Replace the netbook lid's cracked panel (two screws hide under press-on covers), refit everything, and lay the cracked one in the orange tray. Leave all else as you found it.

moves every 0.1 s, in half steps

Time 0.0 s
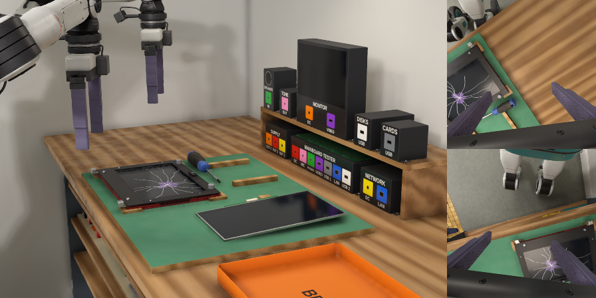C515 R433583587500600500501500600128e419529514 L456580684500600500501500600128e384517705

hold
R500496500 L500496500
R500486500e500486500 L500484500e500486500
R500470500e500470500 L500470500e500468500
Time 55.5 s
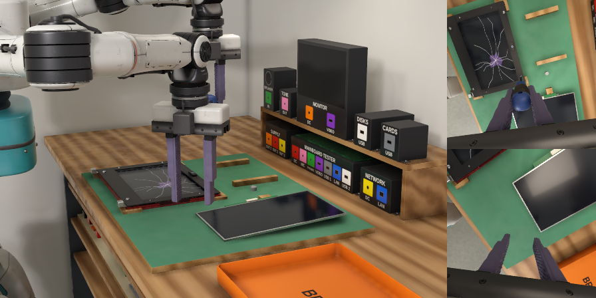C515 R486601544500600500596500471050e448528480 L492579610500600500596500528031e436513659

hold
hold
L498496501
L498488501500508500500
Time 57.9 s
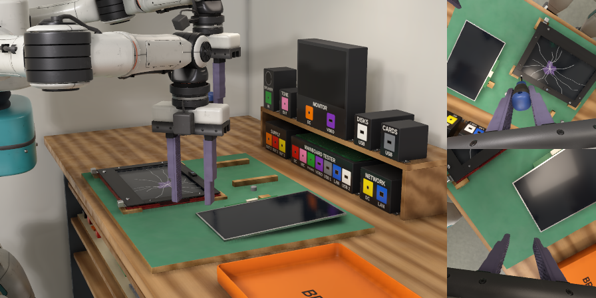C515 R487601544500600500596500471050e448528480 L493577610500600500418500558031e437520660

L500500500500614500500
L500500500500604500500
L500508500500564500500
L500514500500514500500
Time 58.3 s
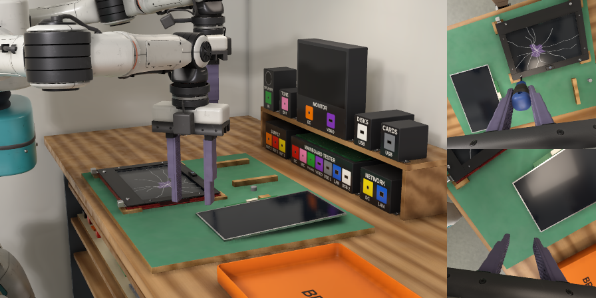C515 R487601544500600500596500471050e448528480 L493578610500600500476500597031e437521660

L501510502500456500500
L498506501500410500500
L498506501500390500500
L500506503500384500500
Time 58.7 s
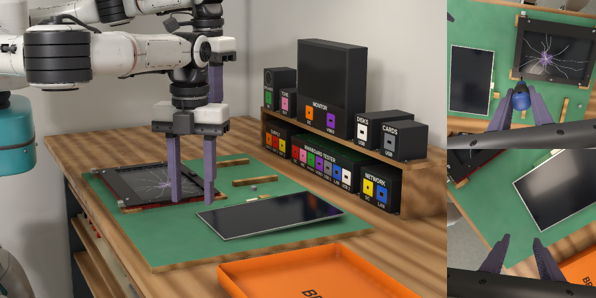C515 R486601544500600500596500471050e448528480 L492579610500600500429500570031e437521660

L500506500500384500500
L500506500500386500500
L498506501500386500500
L498506501500384500500
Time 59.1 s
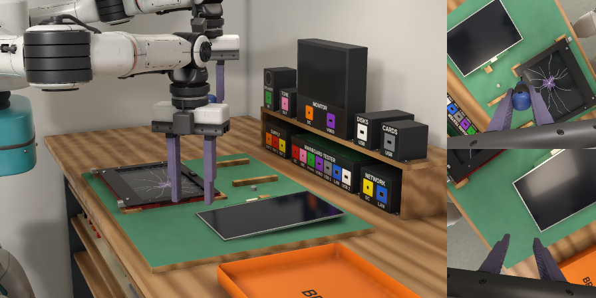C515 R486601544500600500596500471050e448528480 L492579610500600500400500491031e437520661

L500506500500384500500
L500506500500384500500
L500506500500386500500
L499506498500386500500
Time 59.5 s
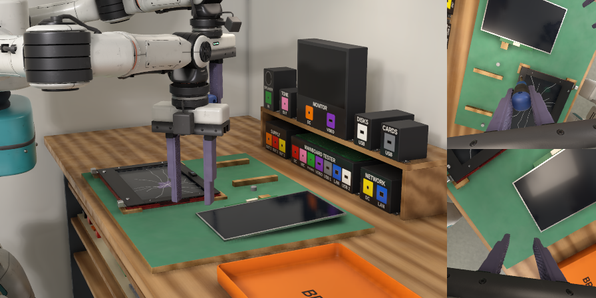C515 R486601544500600500596500471050e448528480 L492579610500600500443500418031e437519661

L500506500501384502500
L500506500501384502500
L500506500500384500500
L499506498502386499500
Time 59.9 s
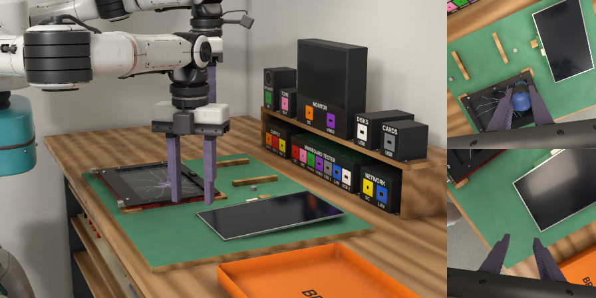C515 R486601544500600500596500471050e448528480 L492579610500600500526500403031e437517661

L500506500501386502500
L502506499501384502500
L500506500501384502500
L500506500500386500500
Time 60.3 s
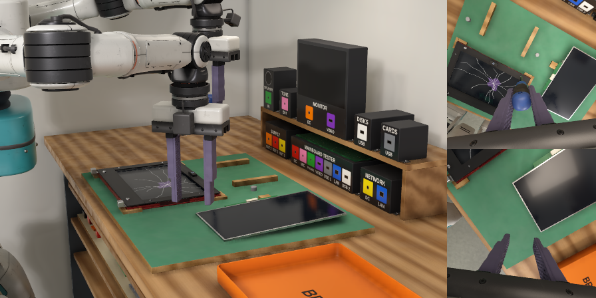C515 R486601544500600500596500471050e448528480 L492579610500600500591500458031e436516660

L500506500500386500500
L502506499501392502500
L500506500501432502500
hold
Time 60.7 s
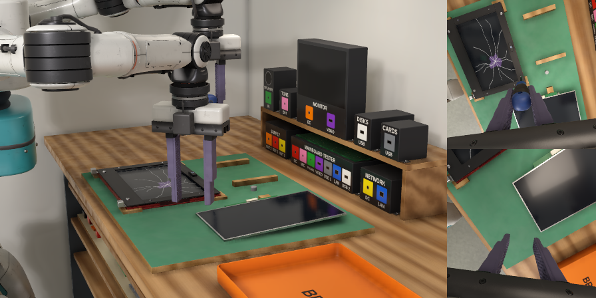C515 R486601544500600500596500471050e448528480 L492579609500600500596500527031e436515659

hold
hold
L500496500
L500488500501506502500
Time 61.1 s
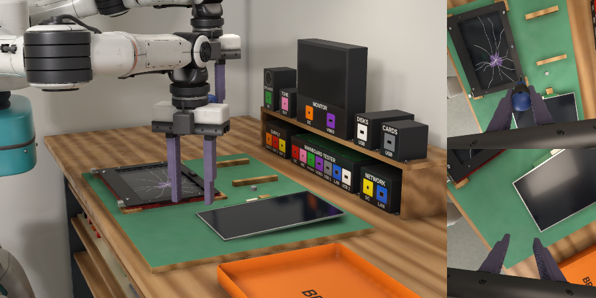C515 R487601544500600500596500471050e448528480 L492578610500600500596500528031e436515659

L500488500500546500500
L500494500500590500500
L498498501500610500500
L498500501500612500500
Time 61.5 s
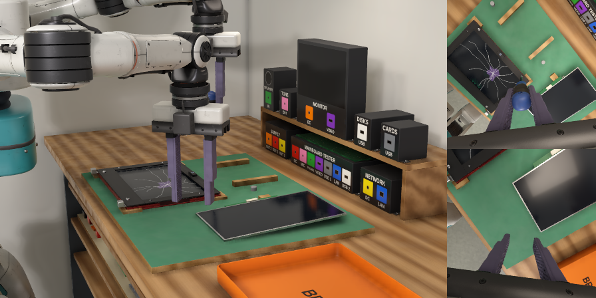C515 R487601544500600500596500471050e448528480 L492577610500600500596500472031e436515659

L498500501500612500500
L498500501500612500500
L500500500500614500500
L500500500500614500500
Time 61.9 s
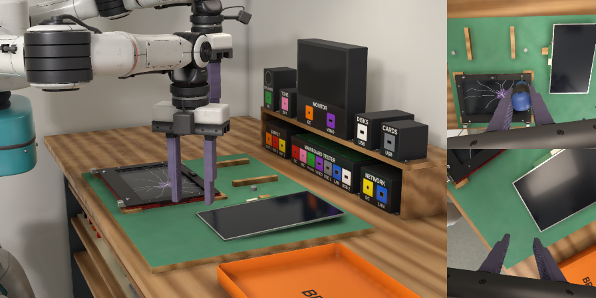C515 R487601544500600500596500471050e448528480 L492577610500600500540500409031e437516660

L500500500500612500500
L501500502500612500500
L500500503500614500500
L500500500500614500500
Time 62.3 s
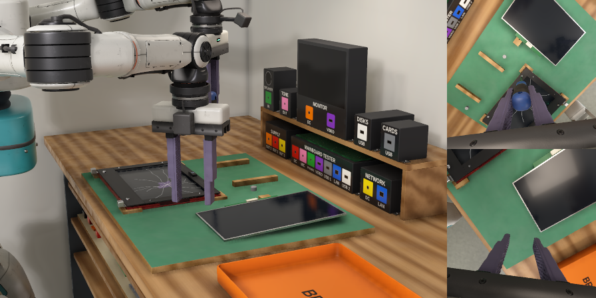C515 R487601544500600500596500471050e448528480 L492577610500600500456500410031e437518660

L500500500500612500500
L501500502500612500500
L501500502500614500500
L503500500501612502500
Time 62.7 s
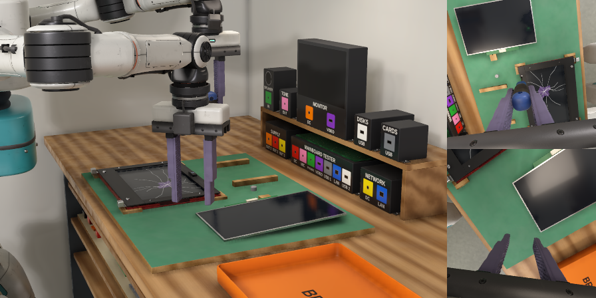C515 R487601544500600500596500471050e448528480 L492577610501600500403501476031e437519661

L502500499501612502500
L500500497500614500500
L500500500500614500500
L501500502500612500500
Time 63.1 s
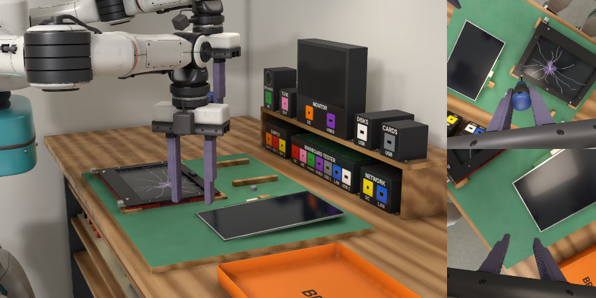C515 R487601544500600500596500471050e448528480 L493577610500600500419500558031e437520660

L502500499500612500500
L502502499501606502500
L499508498501566502500
L499514498500514500500
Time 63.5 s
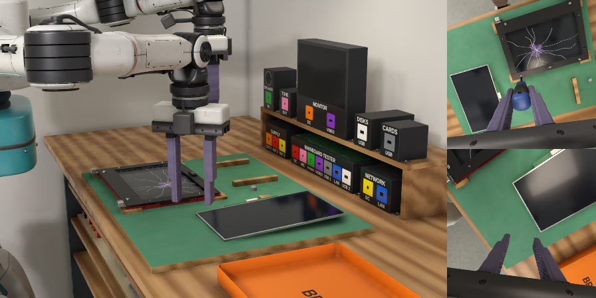C515 R487601544500600500596500471050e448528480 L493578610500600500477499597031e437521659

L501510502499458498500
L500506503500414500500
L501506502500396500500
L500506500500392500500
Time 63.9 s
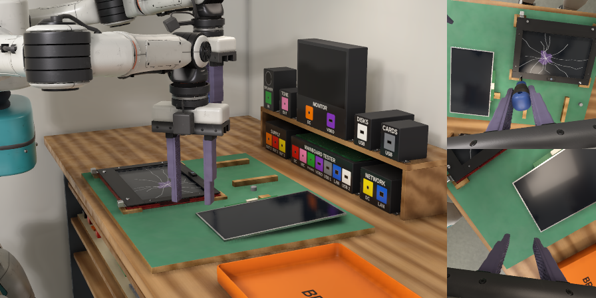C515 R486601544500600500596500471050e448528480 L493579610500600500431500573031e437521660

L498506501500392500500
L498506501500392500500
L501506502500392500500
L500506500500392500500
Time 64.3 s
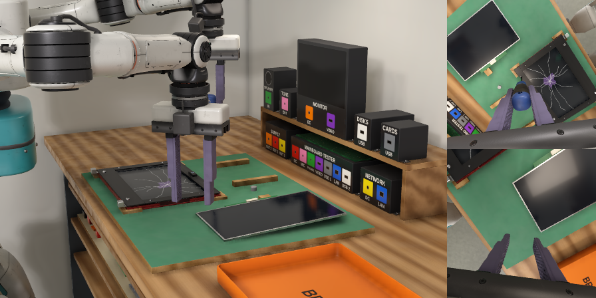C515 R486601544500600500596500471050e448528480 L492579610500600500400500499031e437520660

L500506500502392499500
L500506500502392499500
L500506500500392500500
L500506500500392500500
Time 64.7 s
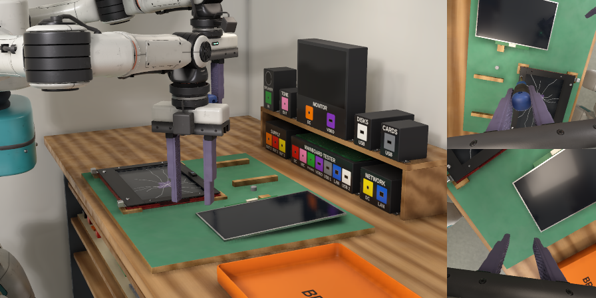C515 R486601544500600500596500471050e448528480 L492579610500600500432500427031e437519661

L500506500500394500500
L500506500500394500500
L500506500500392500500
L499506498500392500500
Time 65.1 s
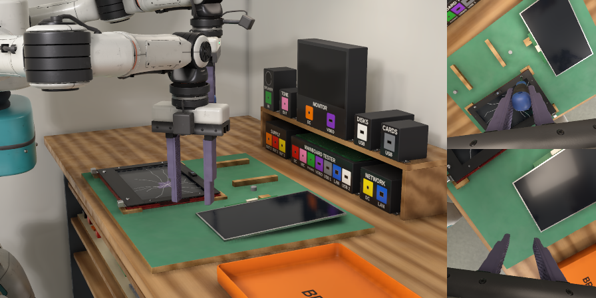C515 R486601544500600500596500471050e448528480 L492579610500600500506500400031e437518661

L499506498501392502500
L502506499501392502500
L502506499500392500500
L500506500500400500500e499488498
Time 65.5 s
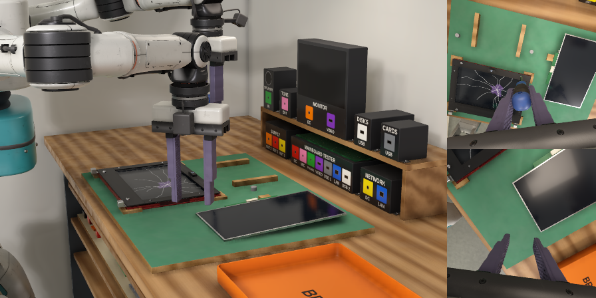C515 R486601544500600500596500471050e448528480 L492579610500600500577500436031e437517660

L500506500500438500500
L500506500500478500500
hold
L500506500501498502500
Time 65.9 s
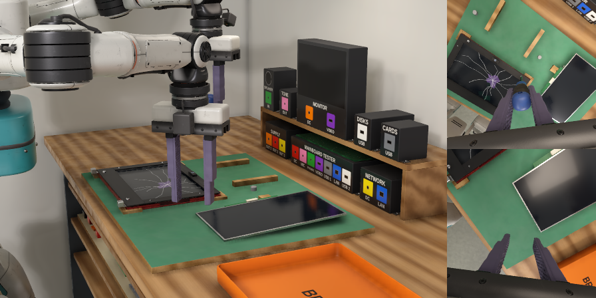C515 R486601544500600500596500471050e448528480 L492579610500600500591500459031e436516660

hold
hold
L500496500
L500486500
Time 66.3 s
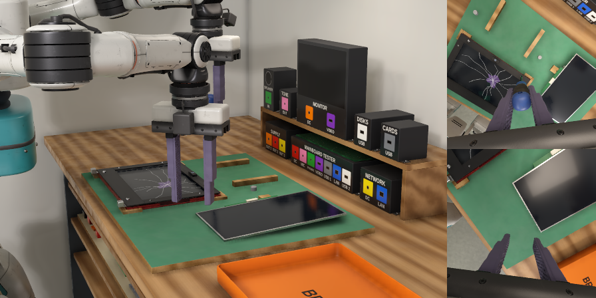C515 R487601544500600500596500471050e448528480 L492578610500600500591500460031e436516660

L500476500
L497476500500508500500
L483484493500548500500
L471492488500588500500
